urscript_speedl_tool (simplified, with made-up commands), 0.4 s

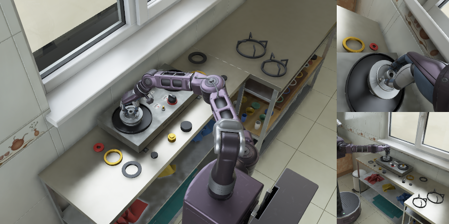R -159 1124 1023, 0 100 0, -100 0 -2, 20, tips 13 20 104, 20 52 105, 5 53 105, -9 36 47, -18 35 42. Base. Camera 1232, 0 74 67, 100 0 0

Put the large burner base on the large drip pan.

speedl(in_tool([-0.001, 0.001, 0.023, 0.00, 0.00, 0.00]), a=5)
rq_move(238)
set_thumb([0.000, 0.000, 0.000])
set_index([0.000, 0.000, 0.000])
set_middle([0.000, 0.000, 0.000])
set_ring([0.000, 0.000, 0.000])
set_little([0.000, 0.000, 0.000])
set_base([0.000, 0.000, 0.000])
